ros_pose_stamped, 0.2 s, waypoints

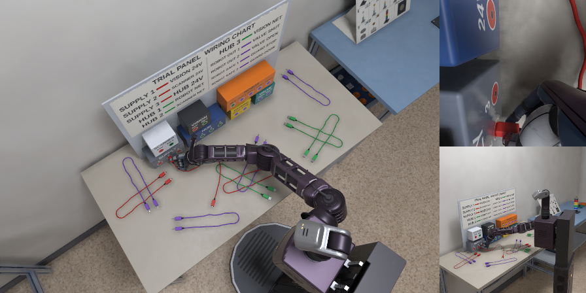R 686 -11 42, 81 51 -28, -24 -15 -96, 1, tips 7 30 103, 13 50 106, 6 37 53, -8 36 47, -18 35 43. Base. Camera 216 213 1322, 25 -29 -92, -78 -63 -1
pose: {position: {x: 0.6860, y: -0.0113, z: 0.0423}, orientation: {x: -0.700, y: 0.387, z: -0.290, w: 0.526}}
gripper: {position: 0.0008}
thumb: {thumb_x: 0.0074, thumb_y: 0.0304, thumb_z: 0.1033}
index: {index_x: 0.0129, index_y: 0.0504, index_z: 0.1059}
middle: {middle_x: 0.0055, middle_y: 0.0373, middle_z: 0.0533}
ring: {ring_x: -0.0081, ring_y: 0.0357, ring_z: 0.0468}
little: {little_x: -0.0184, little_y: 0.0349, little_z: 0.0429}
base: {forward: 0.0000, left: 0.0000, turn_left: 0.000}

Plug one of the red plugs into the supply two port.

pose: {position: {x: 0.6847, y: -0.0104, z: 0.0416}, orientation: {x: -0.700, y: 0.386, z: -0.291, w: 0.526}}
gripper: {position: 0.0022}
thumb: {thumb_x: 0.0074, thumb_y: 0.0283, thumb_z: 0.1033}
index: {index_x: 0.0129, index_y: 0.0525, index_z: 0.1059}
middle: {middle_x: 0.0055, middle_y: 0.0373, middle_z: 0.0537}
ring: {ring_x: -0.0082, ring_y: 0.0358, ring_z: 0.0466}
little: {little_x: -0.0181, little_y: 0.0349, little_z: 0.0429}
base: {forward: 0.0001, left: 0.0000, turn_left: 0.000}
